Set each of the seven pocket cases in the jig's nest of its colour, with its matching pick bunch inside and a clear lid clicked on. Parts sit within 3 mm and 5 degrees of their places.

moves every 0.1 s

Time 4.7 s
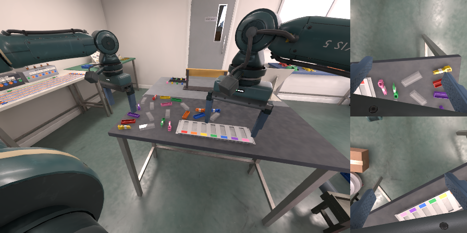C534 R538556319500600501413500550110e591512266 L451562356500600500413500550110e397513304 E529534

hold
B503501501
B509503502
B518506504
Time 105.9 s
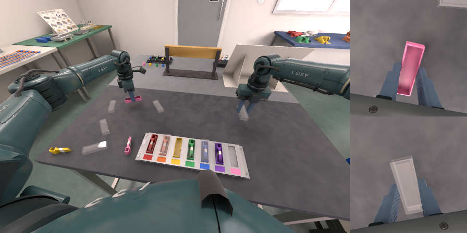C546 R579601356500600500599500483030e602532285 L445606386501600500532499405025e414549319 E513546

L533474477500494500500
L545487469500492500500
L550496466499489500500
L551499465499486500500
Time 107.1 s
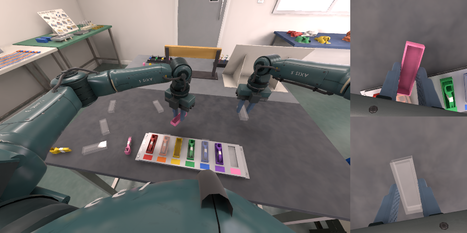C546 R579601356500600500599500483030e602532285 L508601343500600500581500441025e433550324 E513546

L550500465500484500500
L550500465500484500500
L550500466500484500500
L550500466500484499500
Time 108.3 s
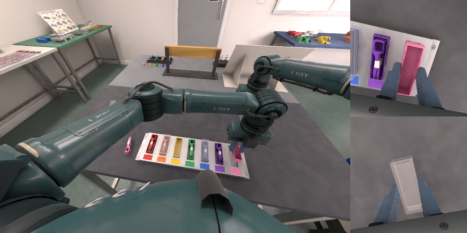C546 R579601356500600500599500483030e602532285 L557606309500600499599500483025e483554316 E513546

hold
L500501501
hold
hold
hold
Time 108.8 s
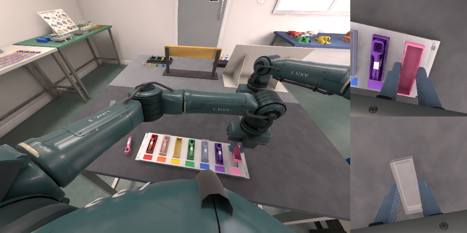C546 R579601356500600500599500483030e602532285 L557607309500600499599500483025e483555316 E513546

L499504498
L499508497500499500500
L499511497
L499512496
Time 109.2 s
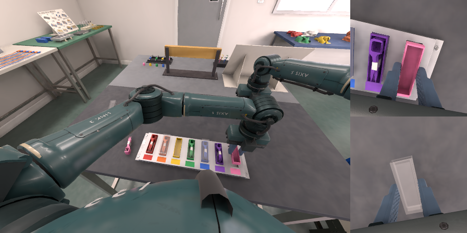C546 R579601356500600500599500483030e602532285 L557610308500600499599500484025e482556315 E513546

L500510497
L500508499
L500506500
L500505501
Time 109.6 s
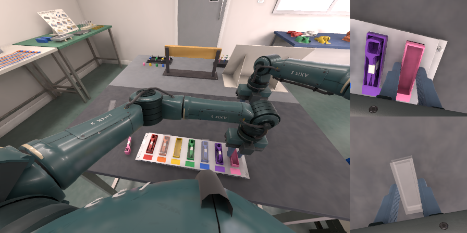C546 R579601356500600500599500483030e602532285 L557614307500600499599500484025e482558315 E513546

L500504500
L500502500501500500510
L500501500501500500509
hold
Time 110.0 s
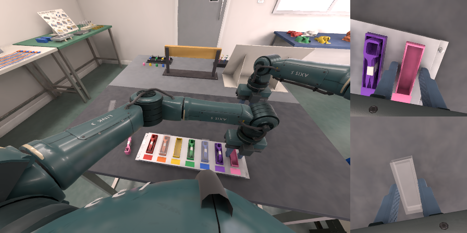C546 R579601356500600500599500483030e602532286 L557615308500600500599500484034e482558315 E513546

hold
L500498500
L500490500
L497481501500500500510
L485475508
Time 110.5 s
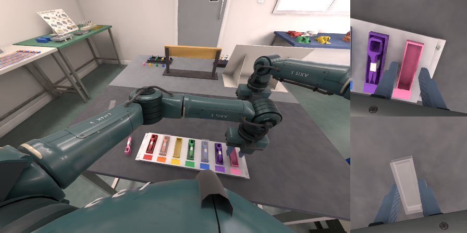C546 R579601356500600500599500483030e602532286 L556610308500600500599500484038e482556315 E513546

L469475516499499500500
L456483524499498500500
L448493528500498500500
L444499529500497501500
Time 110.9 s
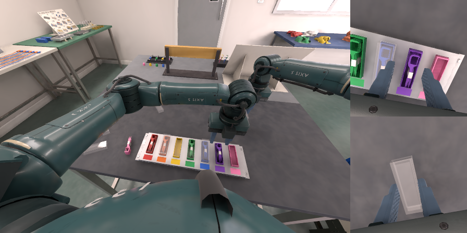C546 R579601356500600500599500483030e602532285 L539603317500600500599500486044e464553323 E513546

L444500530499496501500
L444500530499495501500
L444500529500495500500
L445500529500496500500
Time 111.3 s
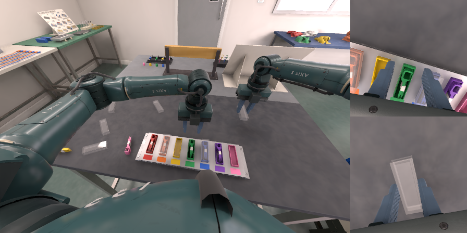C546 R579601356500600500599500483030e602532285 L517603328500600500600500492044e440553325 E513546

L445500530500496501500
L445500530500495501500
L444500530500495501500
L444500530500495500500
